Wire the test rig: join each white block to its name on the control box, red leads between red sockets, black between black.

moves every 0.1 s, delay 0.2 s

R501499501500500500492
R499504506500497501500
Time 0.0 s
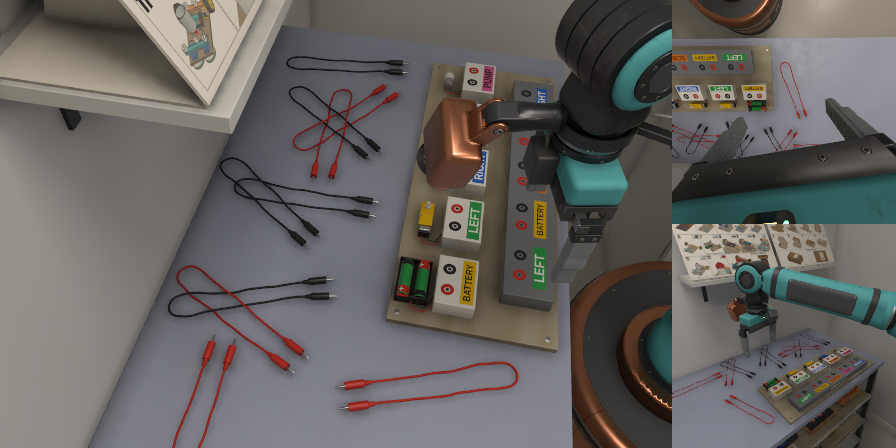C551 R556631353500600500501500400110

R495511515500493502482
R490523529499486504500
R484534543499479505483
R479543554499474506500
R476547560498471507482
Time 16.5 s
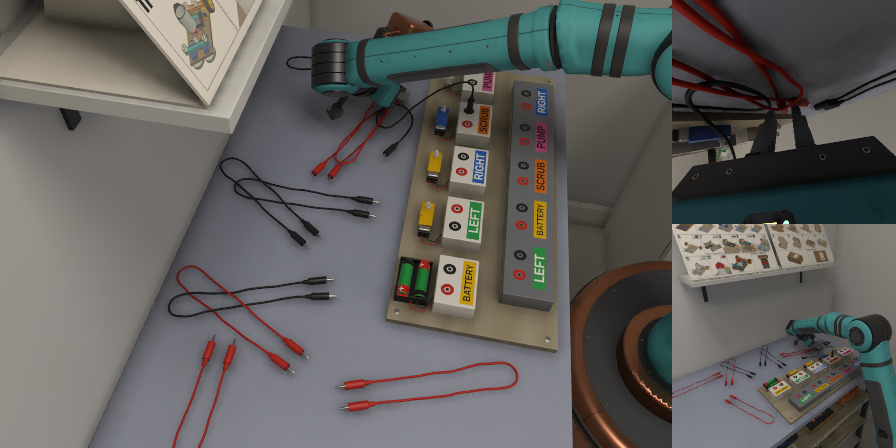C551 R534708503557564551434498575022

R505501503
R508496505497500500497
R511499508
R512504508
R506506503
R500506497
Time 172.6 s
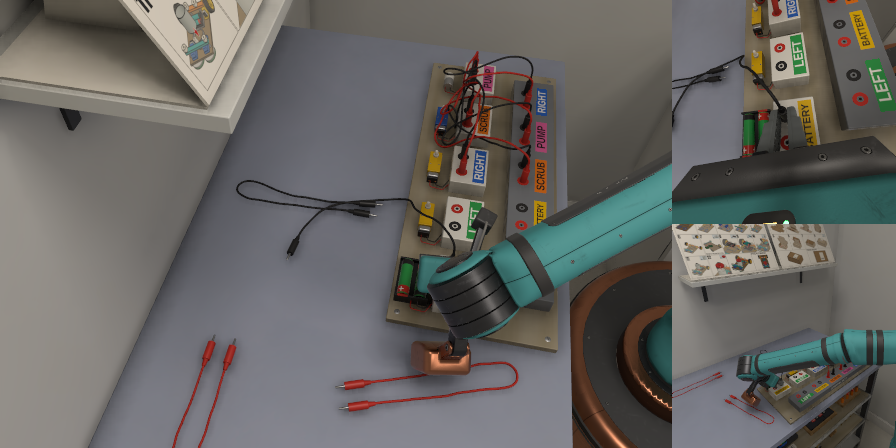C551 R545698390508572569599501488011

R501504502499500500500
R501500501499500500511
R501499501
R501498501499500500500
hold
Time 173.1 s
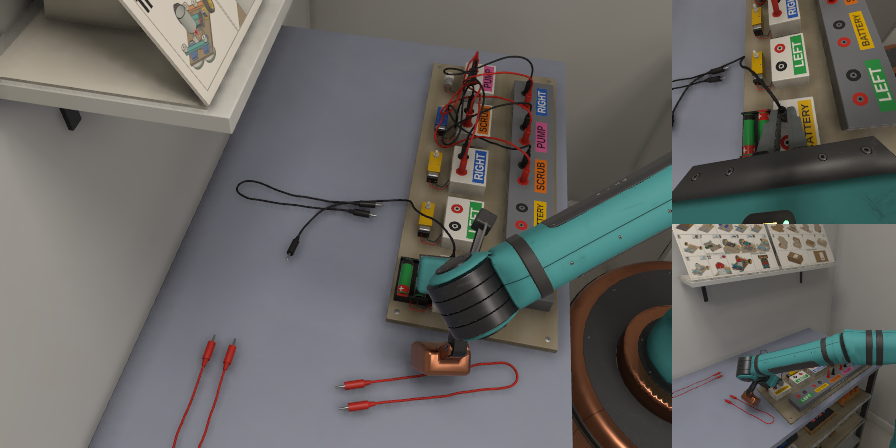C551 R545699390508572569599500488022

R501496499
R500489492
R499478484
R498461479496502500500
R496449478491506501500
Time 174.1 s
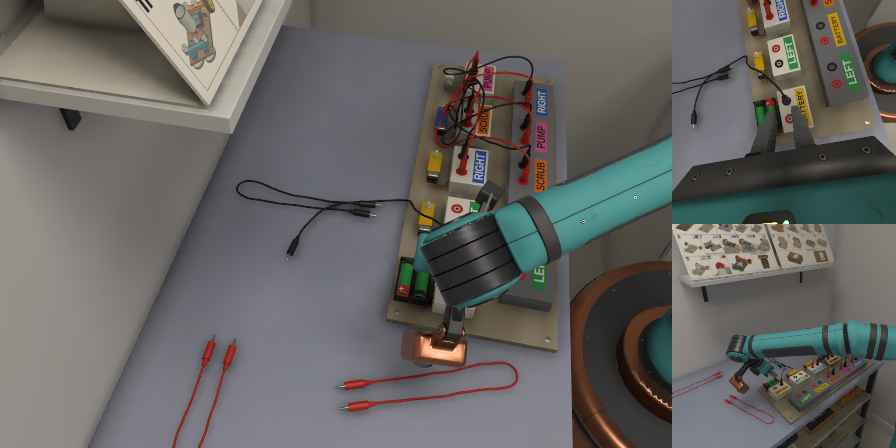C551 R541680379514586549596501471022

R475502468465533521500
R475505468468533525500
R474507468470534528500
R474509468473534531500
R473511468475534533500
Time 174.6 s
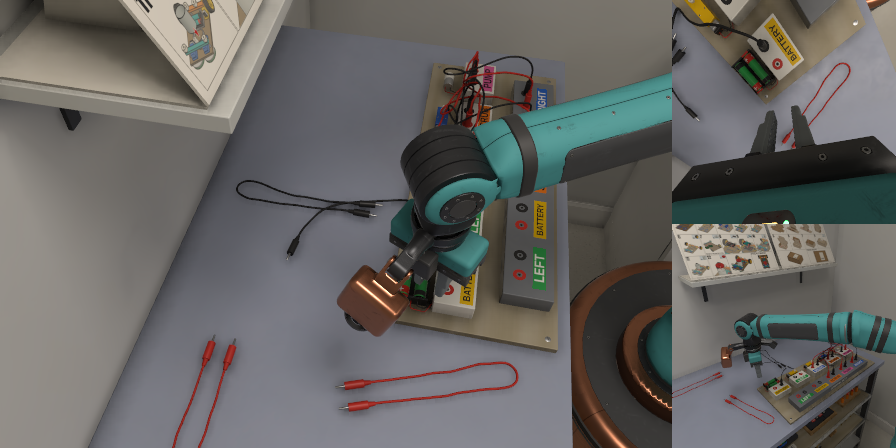C551 R531680366498600499572501431022

R472514470479533535500
R472517471483532536500
R475525475488527532500
R478533479492522526500
R483538484495514518500
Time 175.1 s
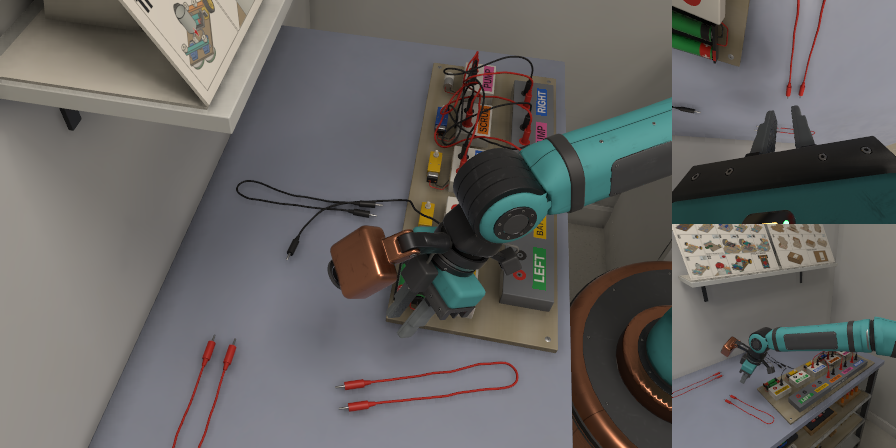C551 R519685353448584483532501405022

R486539488497508511500
R491531493498503506500
R495521497
hold
hold
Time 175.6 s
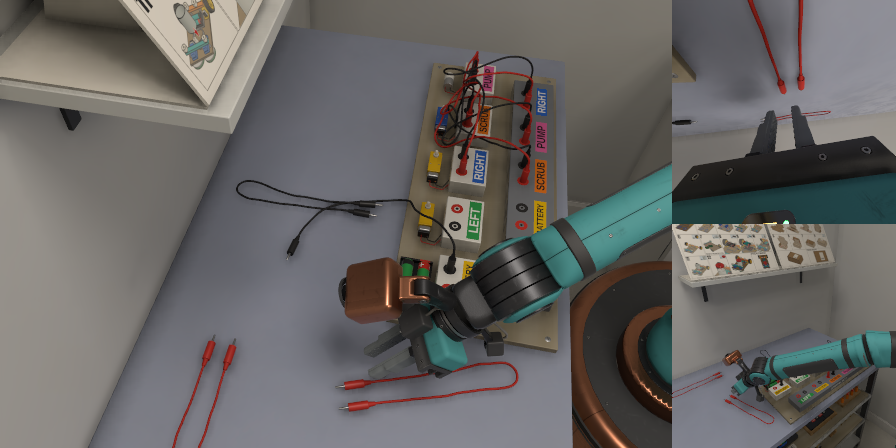C551 R512699348430570489516500401022

hold
R500500500
R496506499
R491512498
R488517498
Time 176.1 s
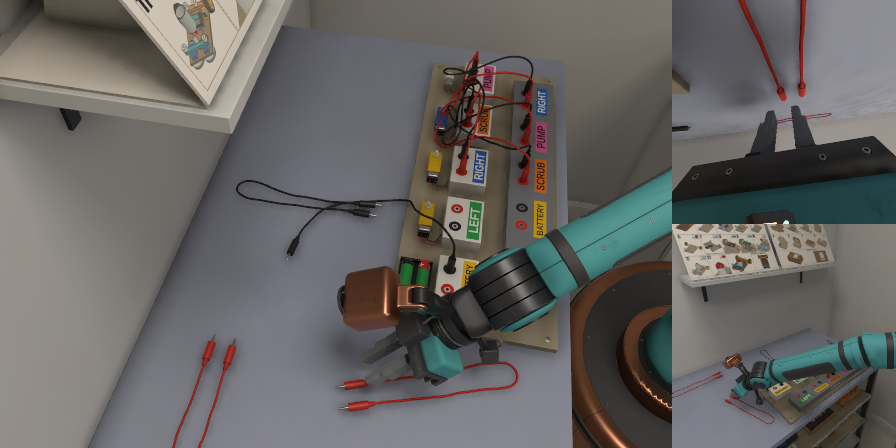C551 R511702348429569489516500401022

R489519498
R493517499
R497515499
R499509500
R501504500
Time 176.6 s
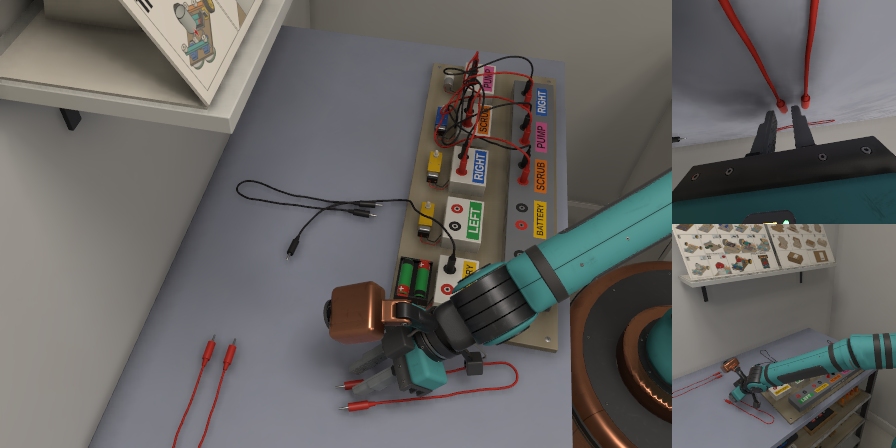C551 R507709347429570489516500401022

hold
hold
hold
R501500501500500500478
hold
hold
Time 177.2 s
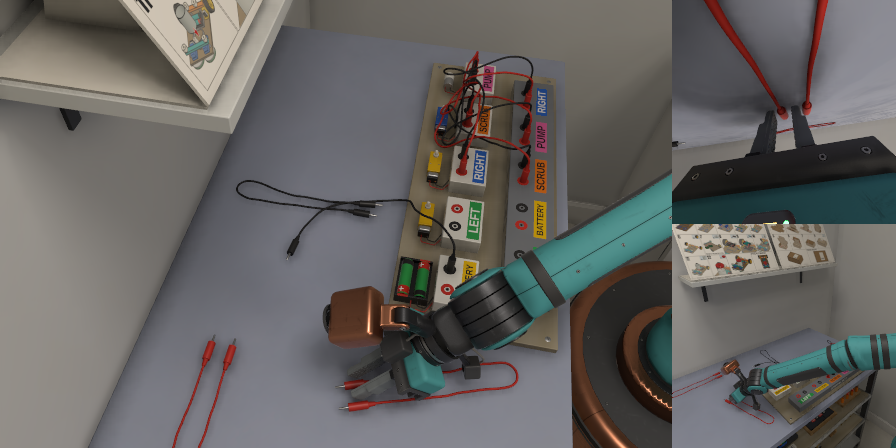C551 R507710347429569489516500401022

hold
R501493500501500497500
R502482501502501493500
R504464503503502486500
R508446507503504478500
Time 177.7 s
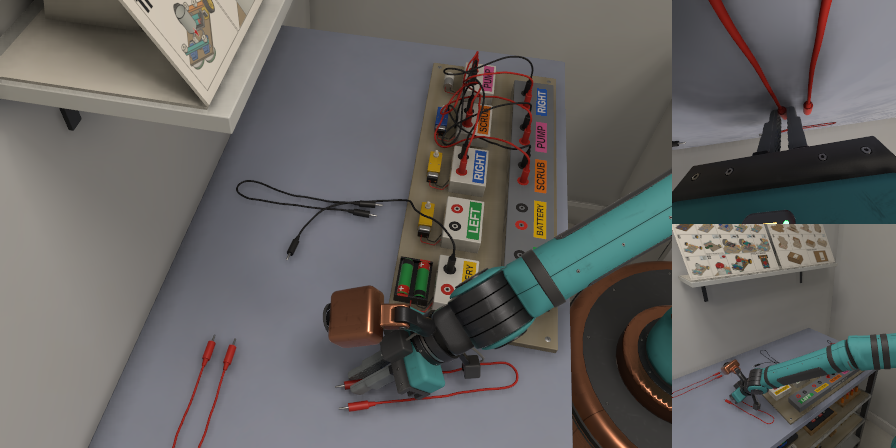C551 R507710347430570489515500401010

R514436513503508470500
R522434521502512464500
R531440529502516461500
R538449537500519459500
R544460544498523459500
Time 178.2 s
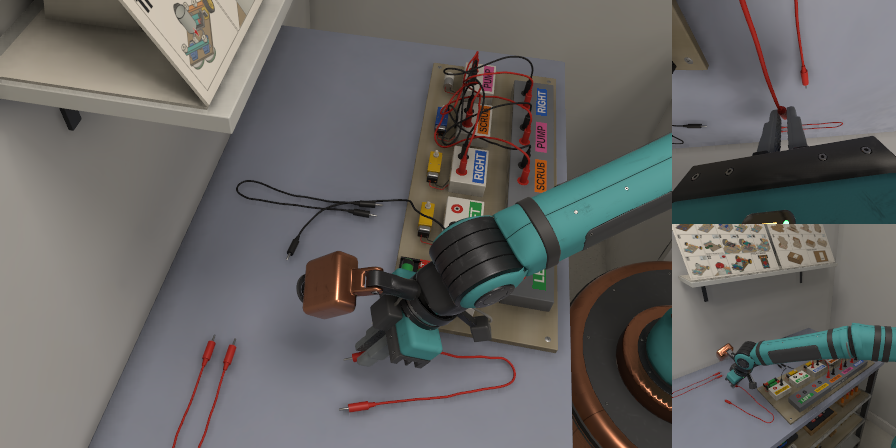C551 R512689351459591497505500400010

R547470548496525460500
R549479550493526460500
R549488550490526459500
R544502545487524459500
R537519538485519459500
